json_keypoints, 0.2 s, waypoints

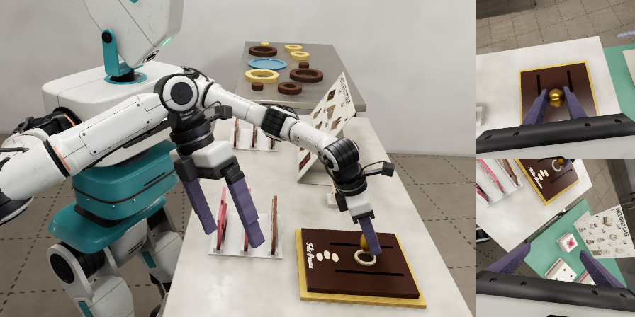R 508 -199 268, 40 4 -91, 88 -29 38, 128. L 684 160 82, 36 21 -91, 48 -87 -1, 42. Base. Camera 832 -705 736, -46 75 -47, 84 54 2
{"right": {"points": [460.0, -203.4, 378.0, 443.3, -178.0, 240.3, 573.7, -220.2, 296.2]}, "left": {"points": [640.3, 135.2, 190.6, 698.8, 133.1, 81.4, 668.9, 186.9, 81.7]}, "base": [0.0, 0.0, 0.000]}

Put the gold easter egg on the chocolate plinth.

{"right": {"points": [459.9, -203.3, 378.0, 443.2, -177.9, 240.3, 573.5, -220.1, 296.2]}, "left": {"points": [640.1, 135.4, 186.6, 697.8, 134.8, 77.5, 669.8, 185.2, 77.6]}}
